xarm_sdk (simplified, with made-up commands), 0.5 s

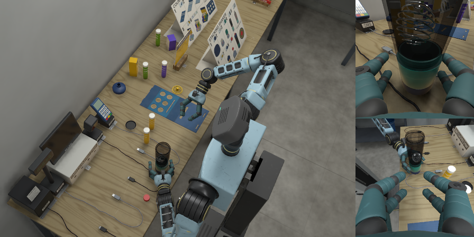R 323 -244 244, 7 82 -57, 100 -9 0, 29, tips 18 -23 131, 19 23 131, -19 23 131, -19 -23 131. L 345 -39 42, 57 -78 -26, -81 -59 0, 89, tips 18 53 131, 19 -52 131, -19 -53 131, -19 53 131. Base. Camera -7 694 1737, 20 -51 -84, -88 -47 7
right.set_servo_cartesian([323.1, -244.1, 243.7, -179.7, -55.0, 84.7])
right.set_gripper_position(224)
right.move_thumb(18.2, -22.8, 131.4)
right.move_index(18.6, 22.8, 131.1)
right.move_middle(-18.6, 22.6, 131.0)
right.move_ring(-18.6, -22.8, 130.9)
left.set_servo_cartesian([345.4, -38.8, 42.4, 179.0, -75.0, -53.1])
left.set_gripper_position(677)
left.move_thumb(18.3, 52.7, 130.7)
left.move_index(18.6, -52.5, 131.0)
left.move_middle(-18.6, -52.5, 131.2)
left.move_ring(-18.6, 52.6, 130.8)
base.move(0.0, 0.0, 0.0)

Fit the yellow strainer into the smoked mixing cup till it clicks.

right.set_servo_cartesian([430.8, -240.1, 236.7, -175.2, -45.7, 74.7])
right.set_gripper_position(229)
right.move_thumb(18.2, -23.0, 131.4)
right.move_index(18.6, 23.3, 131.2)
right.move_middle(-18.6, 23.1, 131.1)
right.move_ring(-18.6, -23.3, 131.0)
left.set_servo_cartesian([303.8, 28.3, 65.1, 178.9, -75.1, -53.0])
left.set_gripper_position(669)
left.move_thumb(18.3, 52.5, 130.8)
left.move_index(18.6, -52.5, 131.2)
left.move_middle(-18.6, -52.4, 131.3)
left.move_ring(-18.6, 52.2, 130.9)
base.move(0.0, -0.1, 0.0)
